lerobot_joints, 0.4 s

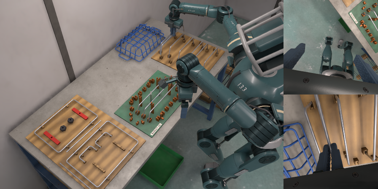R joints 76 86 -79 67 -89 87 -75, 366 -655 124, 0 0 -100, -82 57 0, 5. L joints 153 34 -120 96 -41 97 -130, 381 170 429, 0 0 -100, 0 -100 0, 110. Torso joints 379. Base. Camera 495 849 1290, 4 -64 -77, -100 -3 -3
{"right_j1.pos": 76.1, "right_j2.pos": 86.2, "right_j3.pos": -79.2, "right_j4.pos": 66.9, "right_j5.pos": -89.5, "right_j6.pos": 86.9, "right_j7.pos": -74.6, "right_grip.pos": 5, "left_j1.pos": 152.5, "left_j2.pos": 34.4, "left_j3.pos": -120.5, "left_j4.pos": 95.9, "left_j5.pos": -41.1, "left_j6.pos": 96.9, "left_j7.pos": -129.5, "left_grip.pos": 100, "t1.pos": 379.4, "forward.pos": 0.0, "left.pos": 0.0, "turn_left.pos": 0.0}

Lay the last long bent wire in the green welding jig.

{"right_j1.pos": 84.2, "right_j2.pos": 84.9, "right_j3.pos": -71.0, "right_j4.pos": 69.2, "right_j5.pos": -95.1, "right_j6.pos": 102.2, "right_j7.pos": -71.6, "right_grip.pos": 0, "left_j1.pos": 152.5, "left_j2.pos": 34.4, "left_j3.pos": -120.5, "left_j4.pos": 95.9, "left_j5.pos": -41.1, "left_j6.pos": 96.9, "left_j7.pos": -129.6, "left_grip.pos": 100, "t1.pos": 379.4, "forward.pos": -0.1, "left.pos": 0.1, "turn_left.pos": 0.0}
